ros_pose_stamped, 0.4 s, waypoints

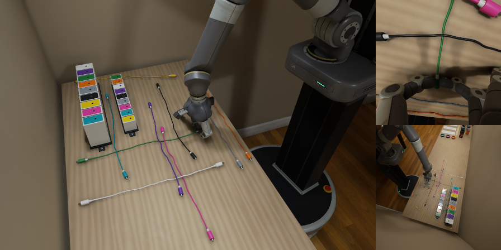R 497 -132 2, -6 -1 -100, -4 -100 1, 6, tips 0 -19 157, 30 122 160, 0 11 159, -30 122 159. Base. Camera 929 532 813, -35 -62 -70, -87 50 0
pose: {position: {x: 0.4974, y: -0.1319, z: 0.0024}, orientation: {x: 0.999, y: -0.022, z: -0.031, w: 0.004}}
gripper: {position: 0.0063}
thumb: {thumb_x: 0.0000, thumb_y: -0.0185, thumb_z: 0.1567}
index: {index_x: 0.0303, index_y: 0.1218, index_z: 0.1597}
middle: {middle_x: 0.0000, middle_y: 0.0110, middle_z: 0.1587}
ring: {ring_x: -0.0303, ring_y: 0.1224, ring_z: 0.1588}
base: {forward: 0.0000, left: 0.0000, turn_left: 0.000}

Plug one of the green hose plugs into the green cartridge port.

pose: {position: {x: 0.4967, y: -0.1320, z: 0.0274}, orientation: {x: 0.999, y: -0.022, z: -0.033, w: -0.001}}
gripper: {position: 0.0000}
thumb: {thumb_x: 0.0000, thumb_y: 0.0029, thumb_z: 0.1443}
index: {index_x: 0.0303, index_y: 0.1108, index_z: 0.1681}
middle: {middle_x: 0.0000, middle_y: -0.0199, middle_z: 0.1353}
ring: {ring_x: -0.0303, ring_y: 0.1088, ring_z: 0.1686}
base: {forward: 0.0001, left: 0.0000, turn_left: 0.000}
